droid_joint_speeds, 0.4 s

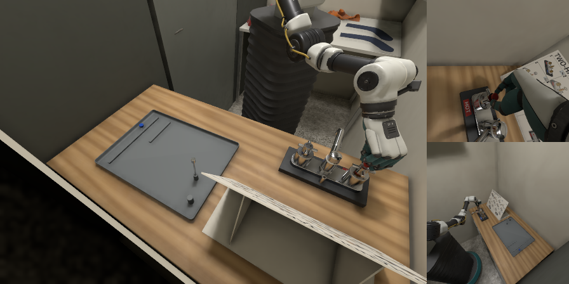R joints 46 -3 59 -7 -68 8, 676 -218 136, 0 0 -100, 99 -11 0, 7, tips 15 31 124, 15 61 126, 7 44 63, -10 42 56, -22 42 51. Torso joints 448. Base. Camera 809 -699 589, -62 20 -76, 35 93 -4

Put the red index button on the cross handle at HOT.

[-0.01, 0.00, -0.03, 0.00, 0.04, 0.00, 1.00, 0.000, 0.000, 0.000, 0.000, 0.000, 0.000, 0.000, 0.000, 0.000, 0.000, 0.000, 0.000, 0.000, 0.000, 0.000, 0.000, 0.000, 0.000, 0.000]
